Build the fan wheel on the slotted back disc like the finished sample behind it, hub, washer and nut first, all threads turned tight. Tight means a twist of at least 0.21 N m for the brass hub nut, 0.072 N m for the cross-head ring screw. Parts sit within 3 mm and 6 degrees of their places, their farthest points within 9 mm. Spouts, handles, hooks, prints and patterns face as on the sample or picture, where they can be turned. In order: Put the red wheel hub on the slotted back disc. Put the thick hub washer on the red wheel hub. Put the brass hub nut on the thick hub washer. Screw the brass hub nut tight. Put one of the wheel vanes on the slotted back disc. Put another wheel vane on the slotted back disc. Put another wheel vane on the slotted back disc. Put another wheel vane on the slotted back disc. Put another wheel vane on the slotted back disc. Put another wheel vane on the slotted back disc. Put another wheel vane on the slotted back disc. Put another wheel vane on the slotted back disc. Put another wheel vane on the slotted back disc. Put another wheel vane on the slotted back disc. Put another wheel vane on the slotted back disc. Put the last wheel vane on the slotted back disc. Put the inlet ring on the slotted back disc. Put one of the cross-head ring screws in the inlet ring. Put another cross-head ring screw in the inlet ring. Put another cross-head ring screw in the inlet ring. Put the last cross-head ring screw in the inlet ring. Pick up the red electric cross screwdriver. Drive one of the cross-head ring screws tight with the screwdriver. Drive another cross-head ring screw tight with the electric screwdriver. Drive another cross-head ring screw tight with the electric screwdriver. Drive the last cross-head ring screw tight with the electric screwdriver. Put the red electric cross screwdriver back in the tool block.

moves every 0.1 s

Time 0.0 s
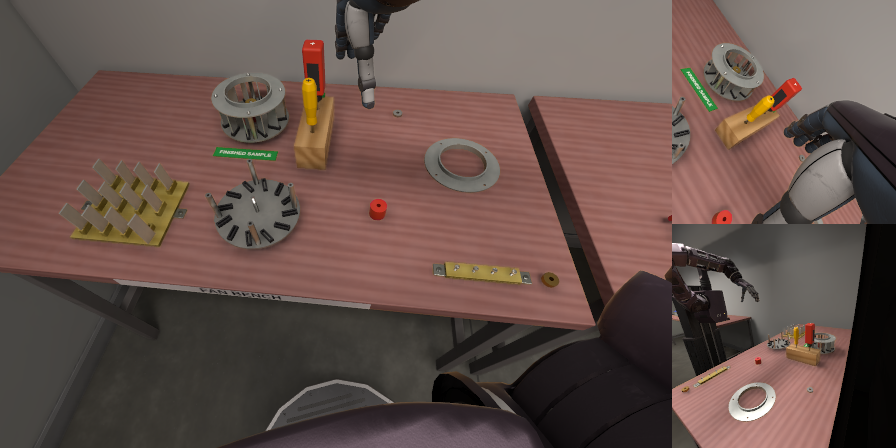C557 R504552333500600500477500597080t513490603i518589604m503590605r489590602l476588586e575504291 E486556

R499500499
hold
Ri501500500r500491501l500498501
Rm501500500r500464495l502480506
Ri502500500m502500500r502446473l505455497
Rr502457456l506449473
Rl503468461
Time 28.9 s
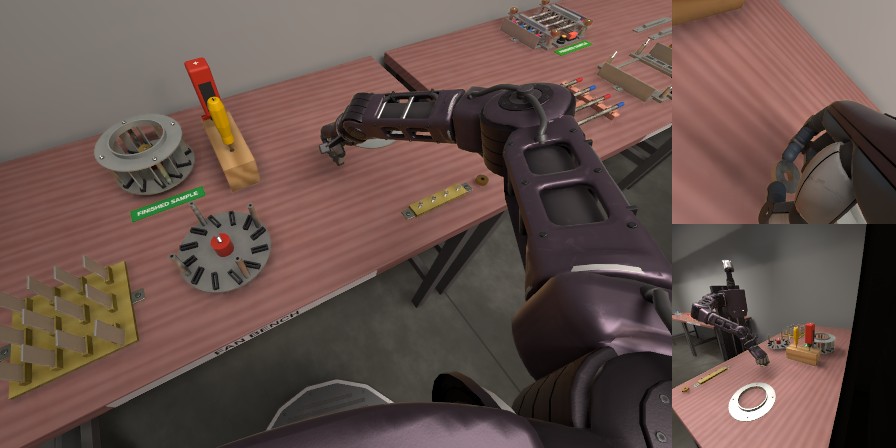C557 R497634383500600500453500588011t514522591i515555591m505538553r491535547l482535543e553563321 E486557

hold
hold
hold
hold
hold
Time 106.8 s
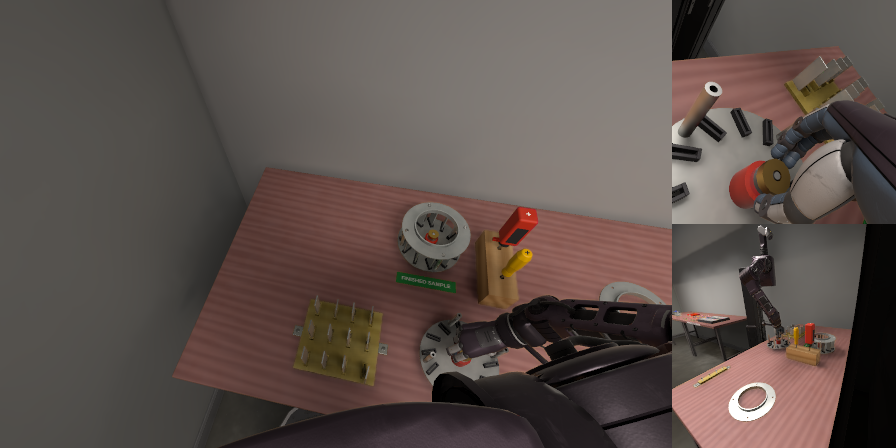C557 R569684283500600501403500475029t513516605i520559605m505559605r492534555l482533550e605582264 E486556

R503500500499483499500t500505500i500495500m500495500
R501500500499526500500t500505500i500495500m500495500
R500500499500554500500t500505500i500499500m500501500
R500500500500562500500t500502499i500498499m500499499
R499500500500563500500t503515496i499493498m500493497r500500499l500500499
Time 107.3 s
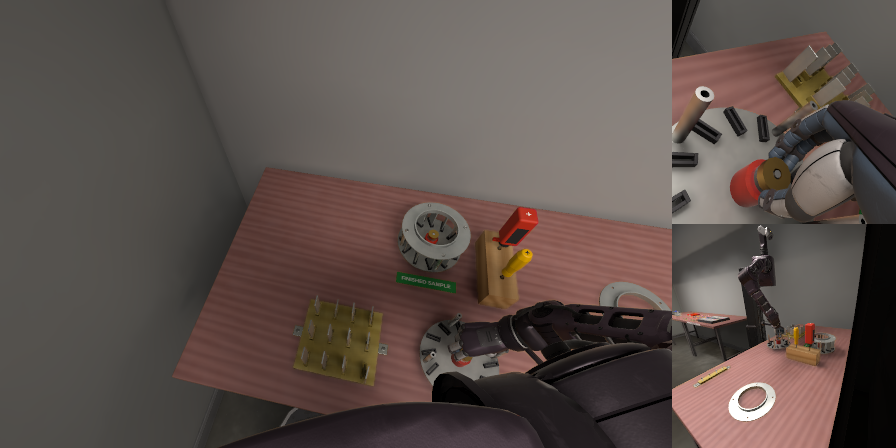C557 R569685284500600500400499507023t511520605i520556606m505556605r492534555l482533550e606581260 E486556

R498500500500564499500t505528490i498486496m499486495r500500497l500500498
R499500500500563499500t506536484i497482494m499484493l501500498
R499499499500563500500i497484494m499489495l501501498
R500499499501563500500t512536483i497485494m499488494r500500498l501501498e468534412
R501499499501564499500t517534484i497485494m499486494r500500498
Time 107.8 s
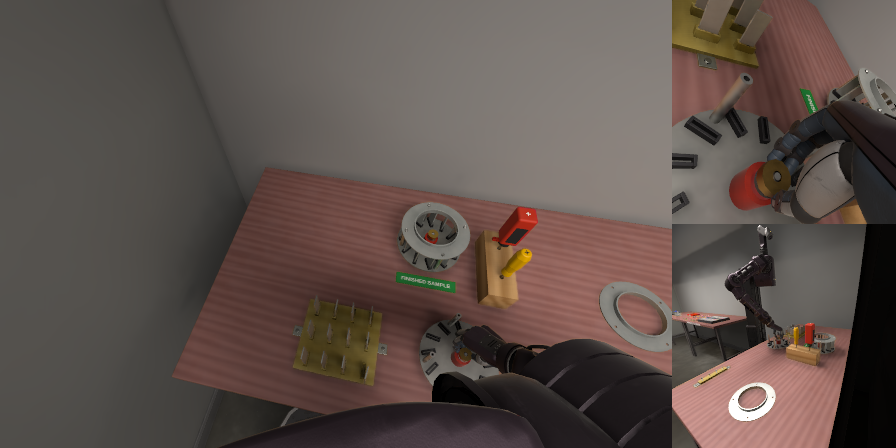C557 R569685284500600500455500589012t501526602i521552605m504551604r492534552l482534547e602589229 E486556

R500499500501565499500t520532485i496483493r500500498l500500498
R497498499500564500500t514521492i497486495m500493497
R494498499500563500500t504503500i499494499m500502501r500500501l500500501e407551459
R492498499500556500500t497491502i501502500m500507502e421541481
R492499500500518500500t498487502i501505500m500507501e480511497
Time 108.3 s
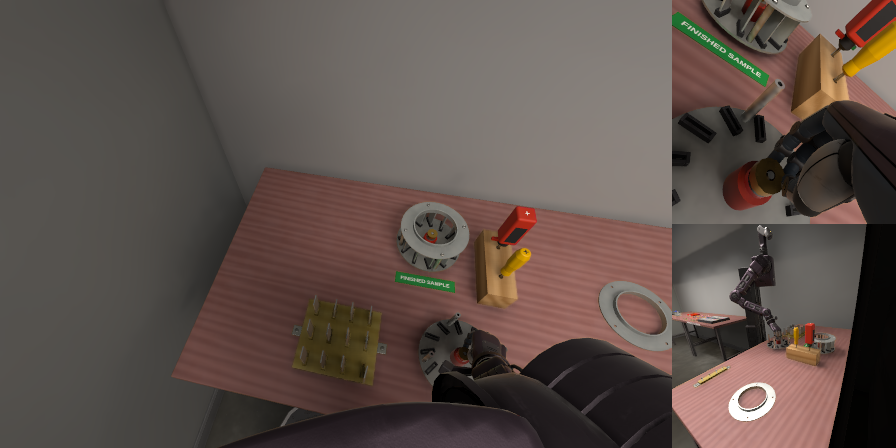C557 R571684284500600500552500585000t502539599i520552605m504547603r492534551l482534547e566610204 E486556

R494500501500475500500t500484504i501506500m500507501e544478511
R497502500500446500500t505476505i500509500m500512501r500500502l500500501e580458526
R498503499499438500500t509476505m501512501l500499502
R498504498499437500500t512476505m501507501
R497501500500437500500t514489503m501502501r500500502
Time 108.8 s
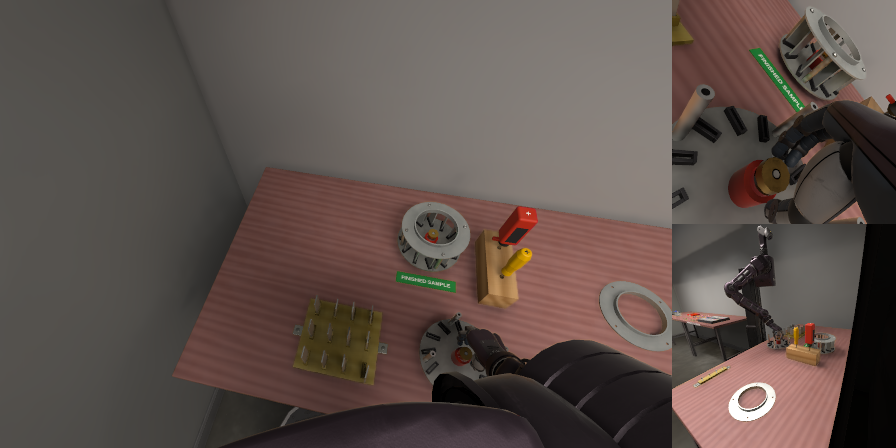C557 R570684284501600500484500599036t507513603i520562605m505562604r492534554l482533549e594594218 E486556

R496500500499437501500t507501501l500500501
R497499500499436501500t502506500
R500499500499436500500t499506500
R502498500499436500500e503484568
R504498499499436499500
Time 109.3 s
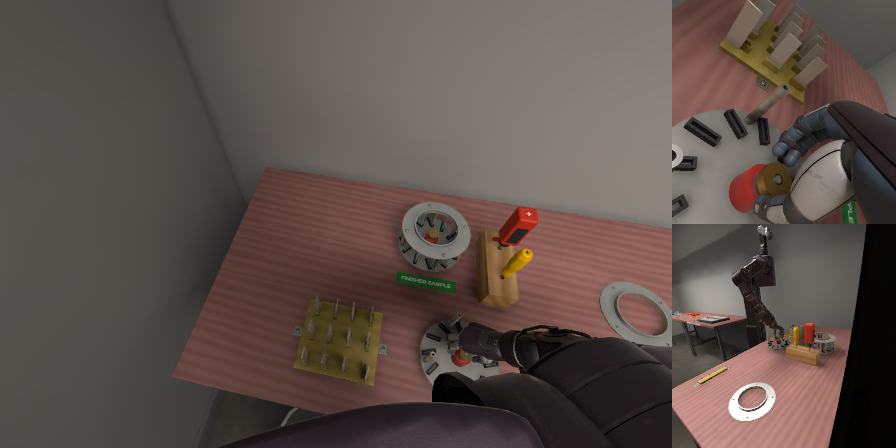C557 R569684284500600502407499536034t513515605i520562605m505562605r492534555l482533550e607581254 E486556

R503499497498437499500t500505500i500496500m500495500
R503500498499437499500
R502500499499440499500t500505500i500496500m500495500
R502500500499460498500t500504500i500496500m500495500
R501499501499481498500t500504500i500496500m500498500
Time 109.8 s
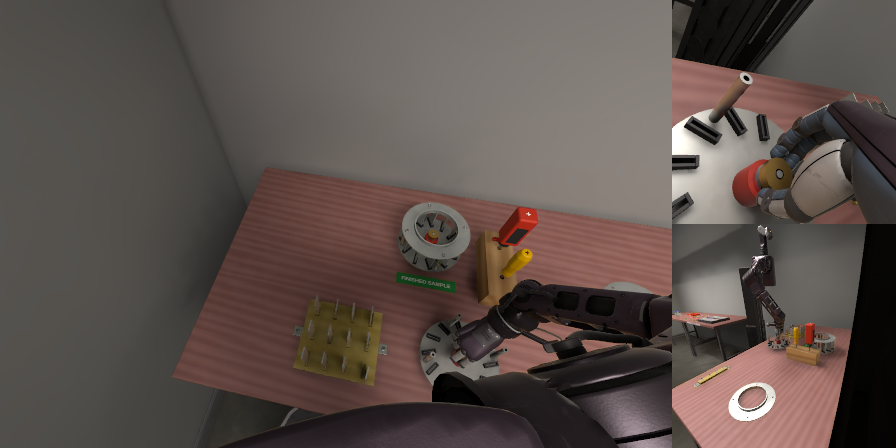C557 R570685283500600501416500446024t513521605i520558605m505557606r492534555l482533550e603585267 E486556

Rt500505500i500501500m501500500
Rm500500499
Rt500511496i499493498m500492497r500500499
Rt502523491i498486496m499484494r500500498l501500498
R499500500t504531484i497481494m499479491
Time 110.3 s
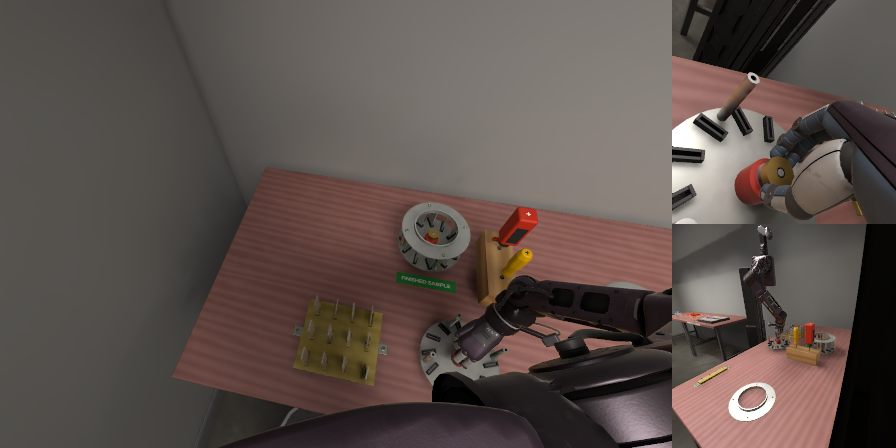C557 R570684283501600500418501443019t513525604i520557605m505558605r492534554l482533549e603585268 E486556

R499500500500503500500t503524490i498487496m499483493r500500498
R499500500500507500500r500500498l501500498
R499499501500511500500t504528488i498486496m500482493r500500498
R499499501500513500500t505531485i498485495m500481491r500500498l500500498
R499499501500514500500r500500498l500500498
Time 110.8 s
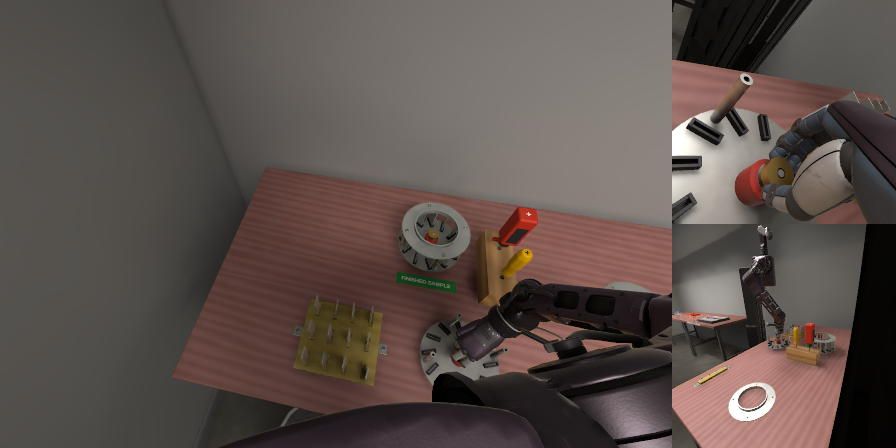C557 R570685283501600500412501453018t511525604i520556605m503556605r492534551l483533546e603584266 E486556

R499500500501514500500r500500498
R498500500501514500500i497484494m502483492r500500498l500501498
R498499501500513500500
R498499501500511500500
R498499501500509500500t510530485r500501499l500501499
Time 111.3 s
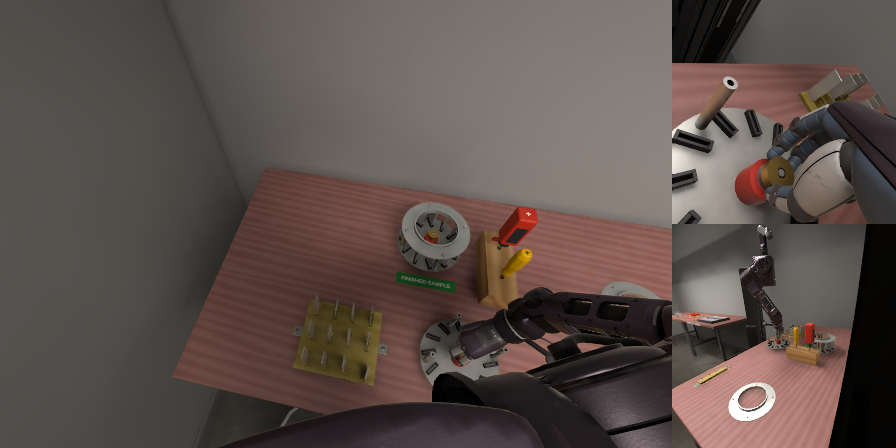C557 R570685283500600500404500473016t508526603i522554605m503556605r492534549l482534544e604583264 E486556

R499499501500506500500
R499500501500505500500
R498500501500505499500
R498499501501505499500t512530485i495485494m501482492r499501499
R498499501500505500500
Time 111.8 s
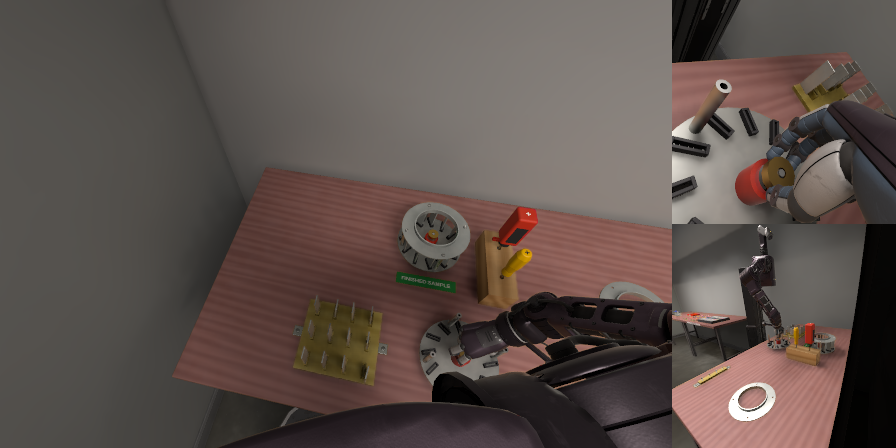C557 R570685283501600500402501481016t508526603i523554604m503556605r492535548l482535543e605582264 E486556

R498499501500505500500
R498500502500505500500t514531485i495484494r500501499
R498499502500505500500
R498499502500505500500
R499500501500500500500
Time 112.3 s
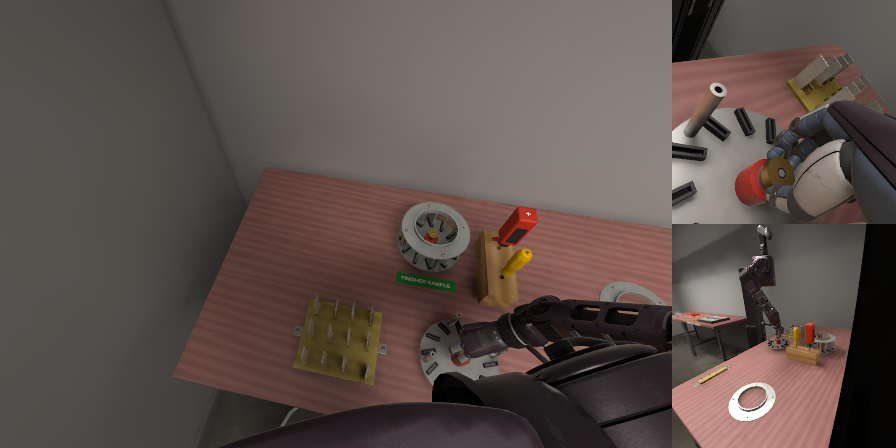C557 R570685283500600500401500488016t508526604i522554605m504556605r492536547l482535543e605582263 E486556

Rt515531484
hold
hold
Ri495483493
Rt512528487i495485494m501484493
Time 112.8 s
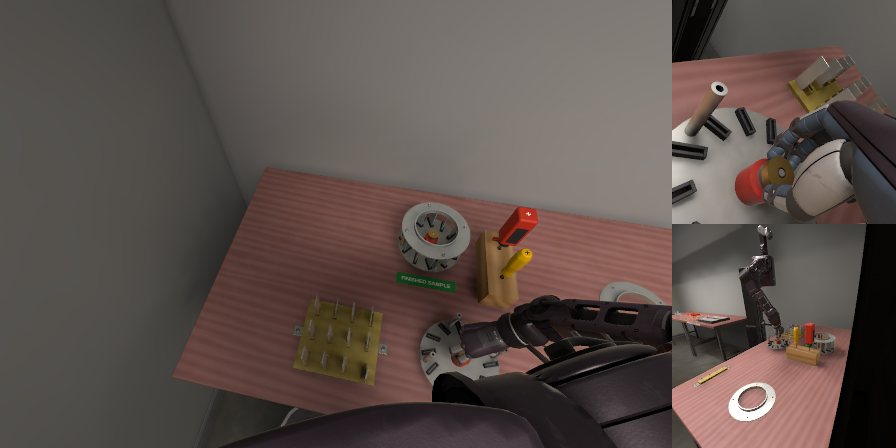C557 R570685283500600500401500486017t511526604i522554605m503556605r492536547l482535543e605582263 E486556

Rt505512496i498494498m501493497
Rt500499500i501500500m500501500
Rt500497500i501502500m499503500
R499500500t500496500i500504500m499505500
Rt501492500i499506500m500507500r500499503l500500502
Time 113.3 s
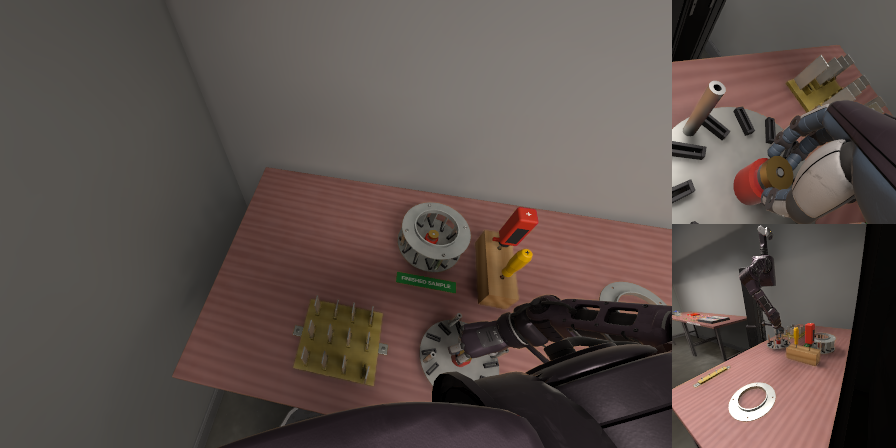C557 R570685283500600500401500486024t510522604i523558605m503559605r492536547l482535543e605582263 E486556

Rt502494500i498506500m501503500l500499503
Ri498502500m502500500r500499506l500499505
Rr500499504l500499504
R499495500r500500503
R499490500t501500501r500500502
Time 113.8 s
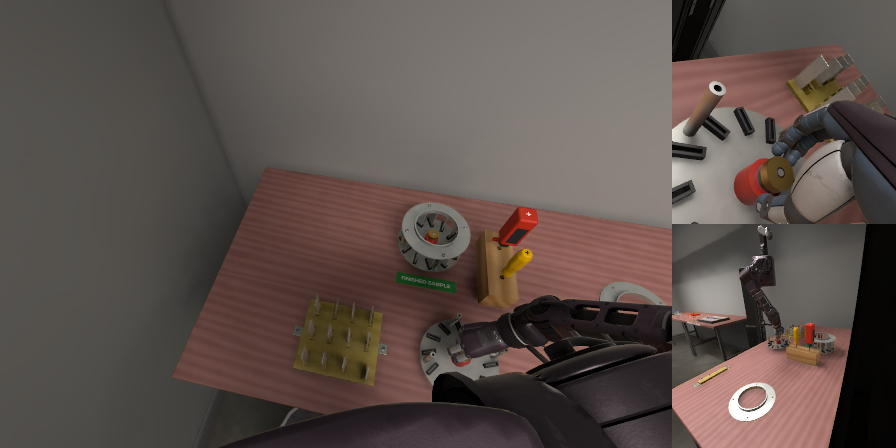C557 R570684283500600500401500486033t512516604i520562605m505562605r492534553l482533548e606581263 E486556

R499479500l500500501
R498469500r500500502
R499461500
R498461500l501500501
R499468500r500499501
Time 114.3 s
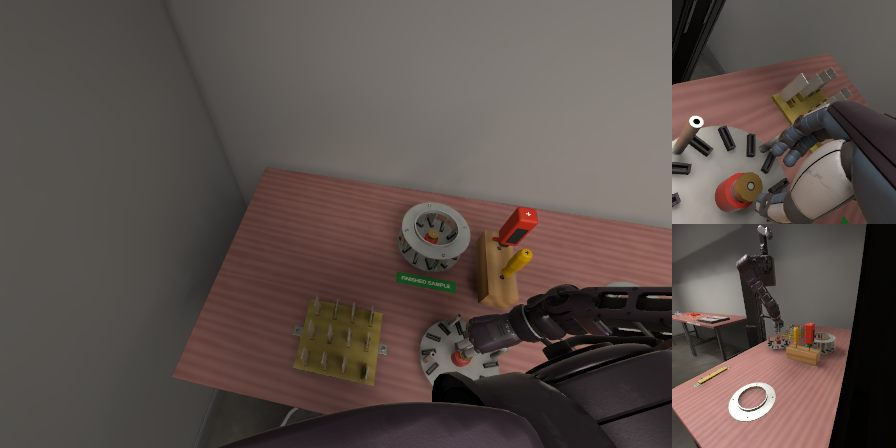C557 R570670283501600500401501486033t513517605i520562605m505562605r492534555l482533549e609567265 E486556

R498478500
R499488500
hold
hold
hold
hold
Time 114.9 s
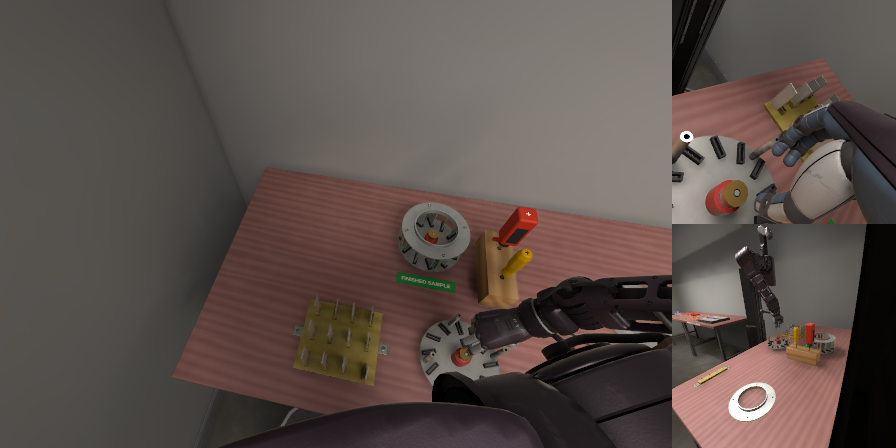C557 R570664283500600500401500486033t513517605i520562605m505562605r492533556l482533550e610561266 E486556

hold
R498500501
hold
R498500501
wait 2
B499499497
